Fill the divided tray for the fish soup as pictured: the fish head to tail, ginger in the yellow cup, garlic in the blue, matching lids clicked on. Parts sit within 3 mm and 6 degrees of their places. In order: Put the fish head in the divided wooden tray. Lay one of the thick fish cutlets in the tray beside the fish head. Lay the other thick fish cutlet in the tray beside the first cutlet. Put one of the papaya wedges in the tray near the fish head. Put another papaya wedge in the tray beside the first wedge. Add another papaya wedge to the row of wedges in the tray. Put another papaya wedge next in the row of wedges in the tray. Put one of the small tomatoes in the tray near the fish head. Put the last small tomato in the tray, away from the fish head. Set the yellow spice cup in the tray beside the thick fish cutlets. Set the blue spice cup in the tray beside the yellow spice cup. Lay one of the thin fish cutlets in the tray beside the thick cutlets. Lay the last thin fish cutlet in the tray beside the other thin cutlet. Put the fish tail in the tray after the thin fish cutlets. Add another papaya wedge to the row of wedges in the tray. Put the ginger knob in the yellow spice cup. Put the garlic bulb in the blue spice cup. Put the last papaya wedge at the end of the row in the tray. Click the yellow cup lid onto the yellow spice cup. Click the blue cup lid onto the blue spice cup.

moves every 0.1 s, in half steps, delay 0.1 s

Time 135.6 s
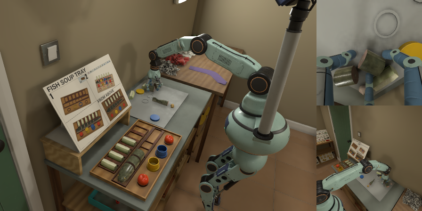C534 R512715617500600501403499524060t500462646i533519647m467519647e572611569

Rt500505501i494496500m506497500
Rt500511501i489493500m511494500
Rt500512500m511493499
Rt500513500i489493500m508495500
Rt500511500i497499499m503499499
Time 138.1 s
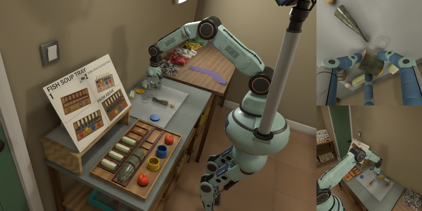C534 R510694584499600501400499498039t500475646i526513647m474513647e574582550

R492500374498464499500
R493500377498464499500
R492500379500462500500
R492498379500462500500
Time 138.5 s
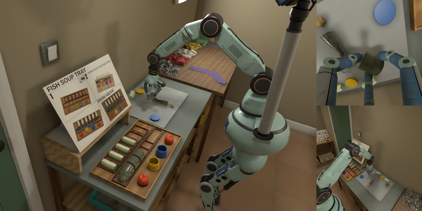C534 R509694556499600501404499472039t500475646i526513647m474513647e573575537

R493498377498462499500
R493500375498462499500
R492500374498462499500
R492500379498464499500
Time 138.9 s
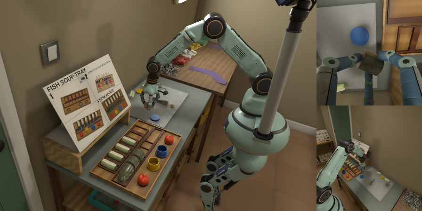C534 R507694529499600501416500445039t500475646i526513647m474513647e571573523

R493500377498464499500
R492500374500466500500
R492500374500468500500
R493502377498470499500
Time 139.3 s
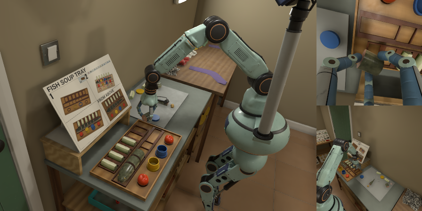C534 R506694502499600501434500425039t500475646i526513647m474513647e570574510

R493506375498472499500
R492516379498474501500
R493530389498478501500
R495554425500486500500
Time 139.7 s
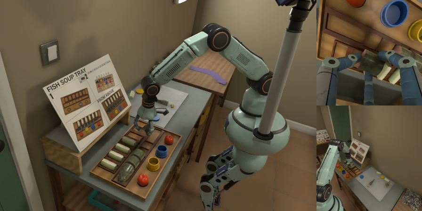C534 R504696475499600500452500412039t500475646i526513647m474513647e568579496

R498570464500492500500
R499562489
R500538500i486495495
R501520502
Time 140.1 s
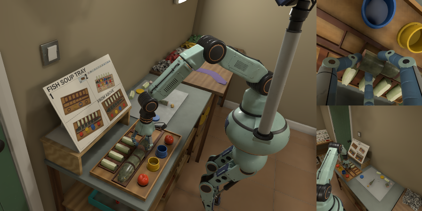C534 R503708464500600500458500409039t500475646i526513647m474513647e564589489

hold
hold
hold
R500502500
R500508500
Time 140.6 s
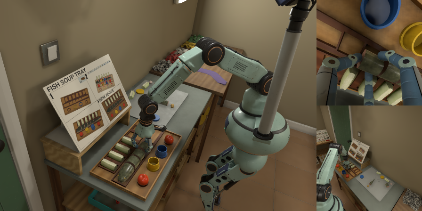C534 R503711464499600500458500409039t500475646i526513647m474513647e563590489

R500510500
R500510500
R500510500
R500512500
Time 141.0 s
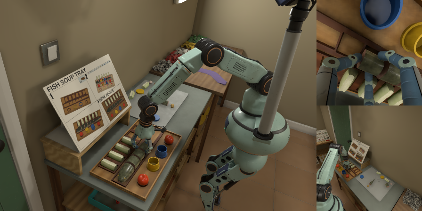C534 R503713464499600500458500409039t500475646i526513647m474513647e563592489

R500510500
R500506500
hold
hold
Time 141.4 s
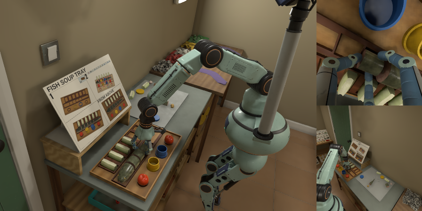C534 R503715464499600500458500409039t500475646i526513647m474513647e562593488

Rt500503499i493498498m507497498
Rt500499500i500500501m501500500
Rt500498500i502501500m498501500
Rt500496500i504502500m497502500
Rt500493500i505504500m496504500
